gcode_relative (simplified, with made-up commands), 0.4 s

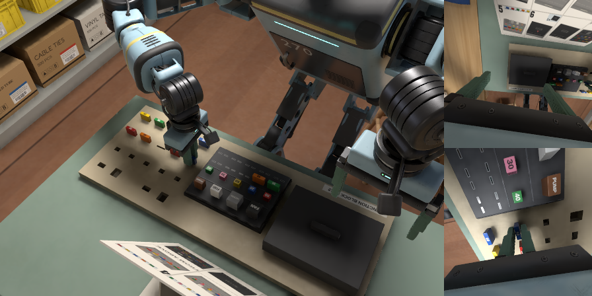R 505 -102 37, 0 0 -100, 99 12 0, 14. L 555 332 285, 0 0 -100, 0 -100 0, 110. Camera 941 368 819, -49 -42 -76, -61 79 -3

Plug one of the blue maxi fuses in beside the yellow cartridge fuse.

T1 G91 G1 X0.1 Y0.1 Z-0.1 A0.0 B0.0 C0.0 S0.0
